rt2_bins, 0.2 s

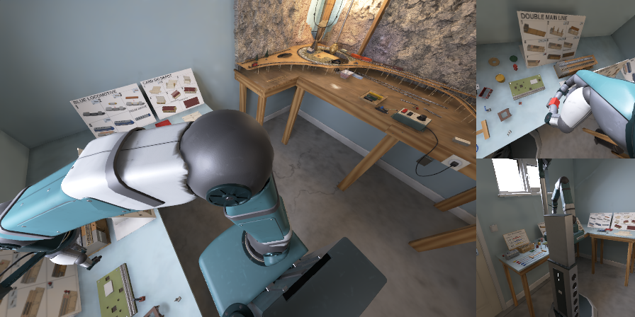R 251 428 363, -39 -12 -91, 73 57 -39, 6, tips 18 32 107, 18 60 109, 7 45 63. Base. Camera 3 132 858, 53 -34 -78, -54 -84 0

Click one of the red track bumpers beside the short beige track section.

0 128 128 128 128 128 128 255 128 128 128 128 128 128 128 128 128 159 128 133
